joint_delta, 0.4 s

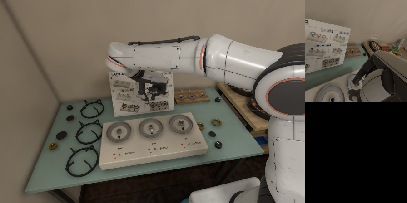R joints -42 19 87 -68 102 73, 557 267 295, -3 -2 -100, 55 -84 0, 6, tips 21 47 177, 22 87 178, 9 62 106, -14 57 93, -30 56 85. Torso joints 516. Base. Camera 24 366 762, 73 -15 -67, -20 -98 0

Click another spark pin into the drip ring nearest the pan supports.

R508503496504475518499t499501499i500500500m500500500r500500500l500500500 B500500500
